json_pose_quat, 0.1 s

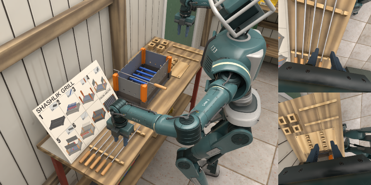R 308 -360 218, 0 0 -100, -97 24 0, 38. L 443 425 80, 0 0 -100, -97 25 0, 38. Base. Camera 161 1125 1041, 20 -72 -67, -96 -28 0
{"right": {"position": [0.308, -0.360, 0.218], "rotation": [0.001, 0.615, -0.789, -0.002], "gripper": 0.038}, "left": {"position": [0.443, 0.425, 0.080], "rotation": [0.001, -0.612, 0.791, 0.002], "gripper": 0.038}, "base": [0.000, 0.000, 0.000]}

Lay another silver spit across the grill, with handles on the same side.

{"left": {"position": [0.443, 0.424, 0.068], "rotation": [0.005, -0.610, 0.792, 0.004]}}
